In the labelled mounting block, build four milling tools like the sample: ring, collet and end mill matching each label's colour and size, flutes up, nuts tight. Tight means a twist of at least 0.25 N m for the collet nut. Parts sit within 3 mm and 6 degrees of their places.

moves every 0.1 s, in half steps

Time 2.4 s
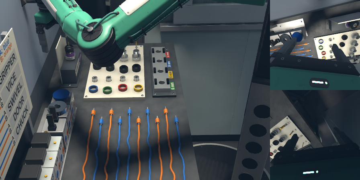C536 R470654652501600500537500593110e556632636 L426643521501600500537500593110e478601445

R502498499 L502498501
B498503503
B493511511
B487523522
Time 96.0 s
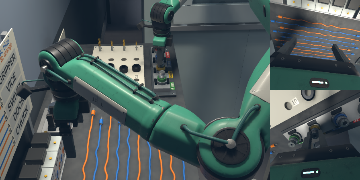C536 R523686558500600500526500597021e581599624 L463643401501600500501500600110e538602349

R502508499e493502496
hold
hold
R500498500
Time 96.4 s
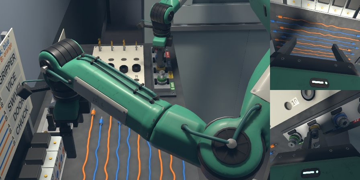C536 R524686558500600500526500597021e581599624 L463643401501600500501500600110e538601349

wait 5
R502500499
R504502499
R504504499
hold
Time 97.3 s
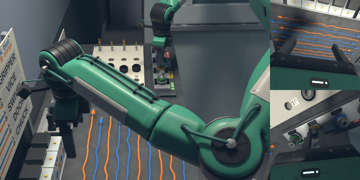C536 R523686558500600500526500597021e581599624 L463643401501600500501500600110e538601349

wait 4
R503504497
R501504498
R502504499
R501504502
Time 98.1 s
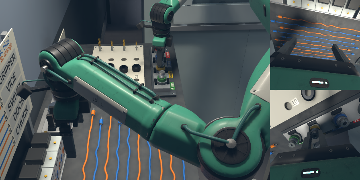C536 R523686558500600501526499597021e581599624 L463643401501600500501500600110e538601349

R502504501
hold
R505504503
hold
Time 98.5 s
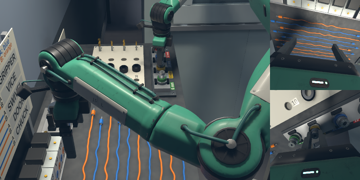C536 R523686558500600500526500597021e581599624 L463643401501600500501500600110e538601349

R506504500
hold
R508504500
R508504498
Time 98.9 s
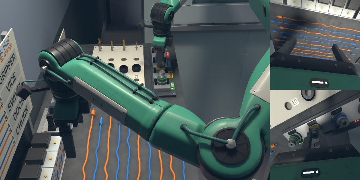C536 R524686558499600500526500597021e581599624 L463643401501600500501500600110e538601349

R505506496
hold
R505504494
R501504496
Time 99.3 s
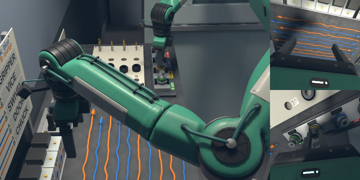C536 R524686557500600501526499597021e581599624 L463643401501600500501500600110e538601349

hold
R498504499
hold
R496504499
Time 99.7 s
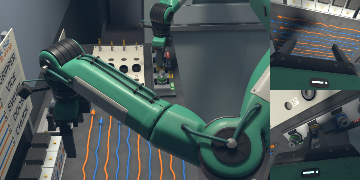C536 R523686558501600501526499597021e580599623 L463643401501600500501500600110e538601349

R496504501
R497504503
R499502504
R500502506
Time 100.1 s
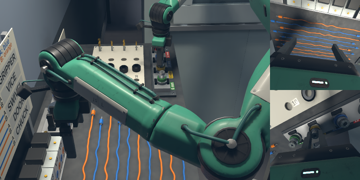C536 R523686558501600500526500597021e580599624 L463643401501600500501500600110e538601349

R500504506
R502504508
R504504507
R504504507
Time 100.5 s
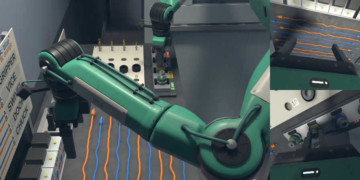C536 R523686558500600499526501597021e581598624 L463643400501600500501500600110e538601349

R506504507
R508504506
R510504505
R509504504
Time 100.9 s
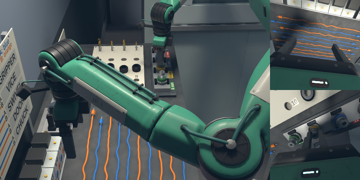C536 R524686558499600499526501597021e582598624 L463643401501600500501500600110e538601349

R509504502
R511506501
R510506499
R512506497
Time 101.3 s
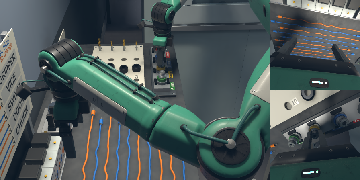C536 R524686558499600500526500597021e582598624 L463643401501600500501500600110e538601349

hold
R509504495
R508504493
R508506491
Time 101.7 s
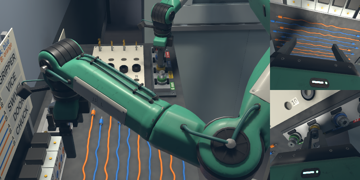C536 R524686558499600501526499597021e581599624 L463643401501600500501500600110e538601349

R506506492
R504504491
hold
R502504491
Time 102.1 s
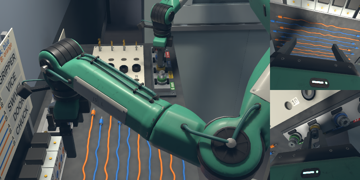C536 R524686557500600502526499597021e581600623 L463643401501600500501500600110e538601349

R500504492
R498504492
R498504494
R496504495
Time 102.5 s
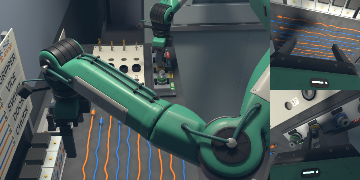C536 R523686557501600502526498597021e580600623 L463643401501600500501500600110e538601349

R494502495
R493502498
R494502500
hold
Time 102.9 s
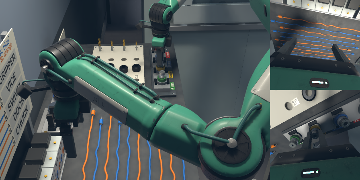C536 R523686557501600501526499597021e580600623 L463643401501600500501500600110e538601349

R494504502
R493502504
R493502506
R494502508
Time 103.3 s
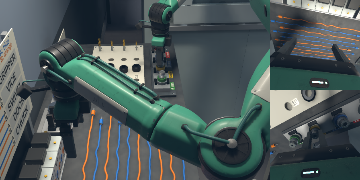C536 R523686558502600500526500597021e580600623 L463643401501600500501500600110e538601349

hold
R496504509
hold
R499502511
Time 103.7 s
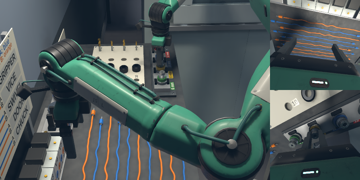C536 R523686558501600499526501597021e581599624 L463643400501600500501500600110e538601349

R501502510
R503504512
hold
R507504510
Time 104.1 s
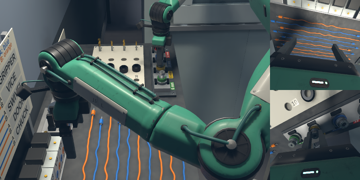C536 R523686558500600499526501597021e581598624 L463643400501600500501500600110e538601349

R509504510
R509506508
R509506508
R512506507
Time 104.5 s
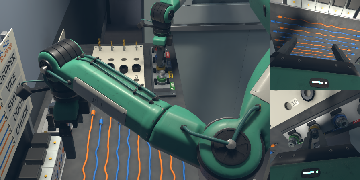C536 R523686558499600499526501597021e582598625 L463643400501600500501500600110e538601349

R512506505
R514506504
R514506504
R515506502
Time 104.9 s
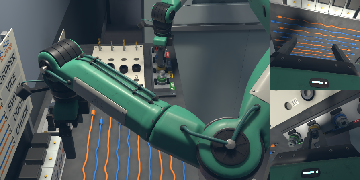C536 R524686558498600499526501597021e582598625 L462643401501600500501500600110e538601349

R516506499
R516506497
R513506496
R512506497
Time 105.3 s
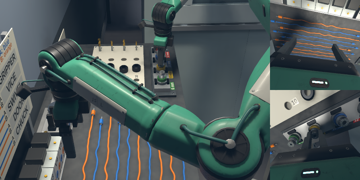C536 R524686558498600500526500597021e582598624 L462643401501600500501500600110e538601349

R508506498
R506506498
R504504499
R502504499
